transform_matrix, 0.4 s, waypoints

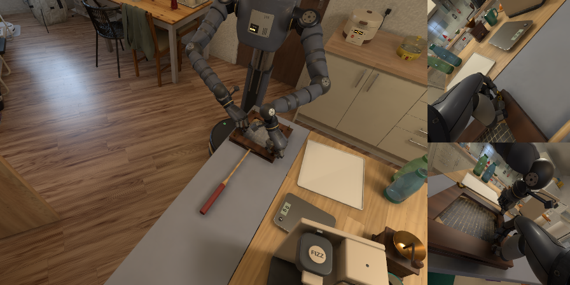R 545 138 53, 10 32 -94, 28 90 34, 13, tips 15 33 124, 24 62 125, 6 62 126, -10 40 66, -21 39 60. L 608 331 36, 1 0 -100, -35 -94 0, 7, tips 21 -31 107, 18 -63 108, 7 -44 74, -10 -40 66, -21 -39 60. Base. Camera 1412 364 967, -59 -26 -76, -47 88 7
right matrix: -0.955 0.279 0.103 0.545 0.297 0.899 0.323 0.138 -0.002 0.339 -0.941 0.053; gripper: 0.013; thumb: 0.015 0.033 0.124; index: 0.024 0.062 0.125; middle: 0.006 0.062 0.126; ring: -0.010 0.040 0.066; little: -0.021 0.039 0.060
left matrix: 0.936 -0.351 0.007 0.608 -0.351 -0.936 0.002 0.331 0.005 -0.005 -1.000 0.036; gripper: 0.007; thumb: 0.021 -0.031 0.107; index: 0.018 -0.063 0.108; middle: 0.007 -0.044 0.074; ring: -0.010 -0.040 0.066; little: -0.021 -0.039 0.060
base: 0.000 0.000 0.000

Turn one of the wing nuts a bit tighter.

right matrix: -0.955 0.280 0.095 0.543 0.296 0.903 0.313 0.136 0.002 0.327 -0.945 0.038; gripper: 0.036; thumb: 0.015 0.011 0.127; index: 0.024 0.062 0.126
left matrix: 0.385 -0.923 0.002 0.612 -0.923 -0.385 -0.004 0.333 0.004 0.000 -1.000 0.034; gripper: 0.004; thumb: 0.016 -0.033 0.107; index: 0.018 -0.061 0.107; little: -0.022 -0.039 0.059
